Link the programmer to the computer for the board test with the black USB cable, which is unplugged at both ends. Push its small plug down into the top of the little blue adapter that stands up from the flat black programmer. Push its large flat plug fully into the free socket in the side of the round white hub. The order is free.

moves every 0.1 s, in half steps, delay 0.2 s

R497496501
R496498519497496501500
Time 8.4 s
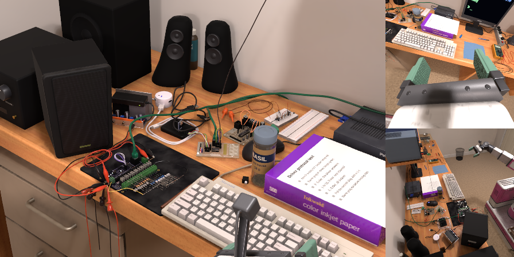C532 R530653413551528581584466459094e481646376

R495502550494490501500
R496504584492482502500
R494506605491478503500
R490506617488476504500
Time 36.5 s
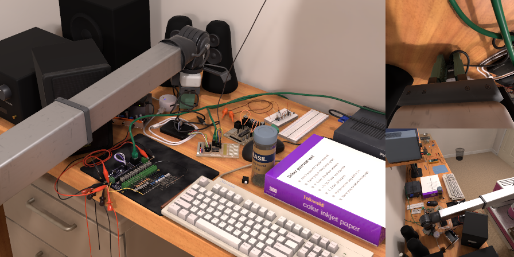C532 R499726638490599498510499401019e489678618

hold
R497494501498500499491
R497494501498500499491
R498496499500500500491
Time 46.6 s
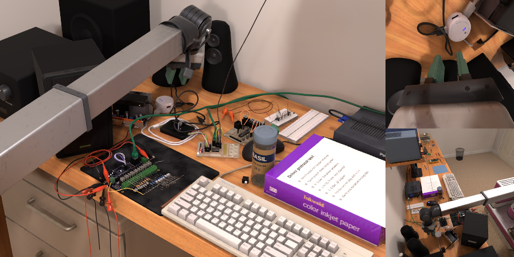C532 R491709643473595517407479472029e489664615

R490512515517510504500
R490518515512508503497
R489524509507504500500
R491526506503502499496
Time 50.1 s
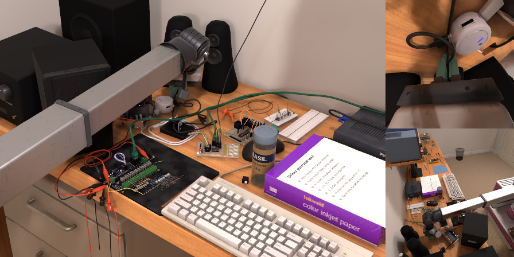C532 R491722648472592528405479475004e490678614

hold
hold
R500494500
R500492500
R500490500
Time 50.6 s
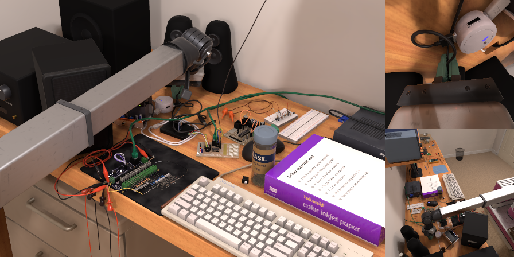C532 R492722648472592528405479475004e490678614

R500492500501500498514
hold
hold
hold
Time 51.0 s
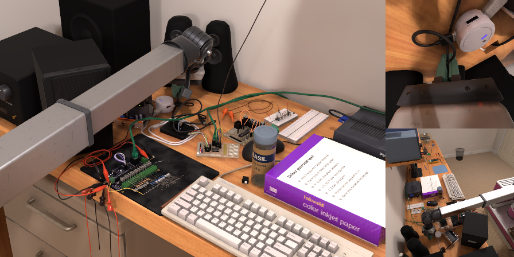C532 R492721648473592528405479475004e490677614

R498492499
R499482502502500501500
R498468503
R497454505
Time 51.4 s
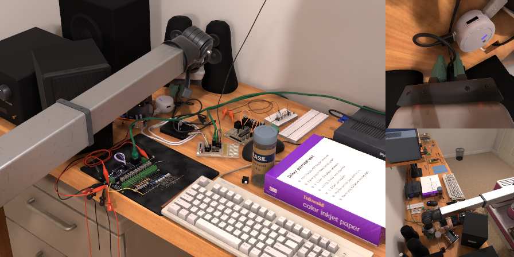C532 R492721648473592528405480475018e490676614

R498446503500498500500
R504450498498484496500
R511460491496466492500
R515478486492446487500
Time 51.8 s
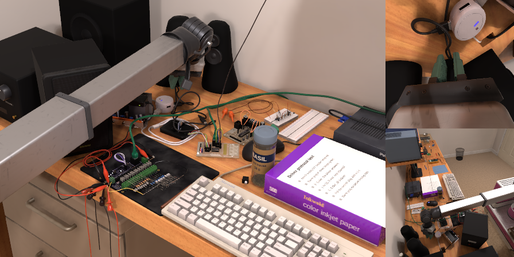C532 R492712649472592528406479474018e491668615

R514490483491434484500
R514496483490430483500
R514496483491430484500
R513498485497428483500
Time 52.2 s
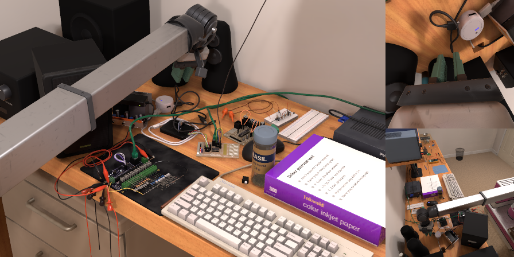C532 R495709646473595513421485441018e494664620

R509502484504428483503
R506504485509428484500
R504506483512428486500
R505508486513428487500
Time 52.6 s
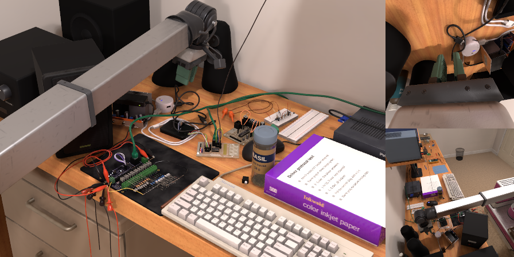C532 R498710643481598500457492410020e492664622

R503510488515430486500
R501516488513440487500
R498522489510452490500
R497526493506472492500
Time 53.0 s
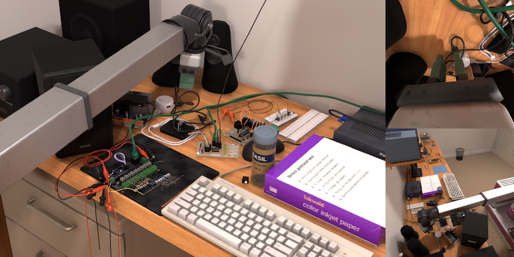C532 R499712640490599502505503400021e489666618

R495524497
hold
R497502498
hold
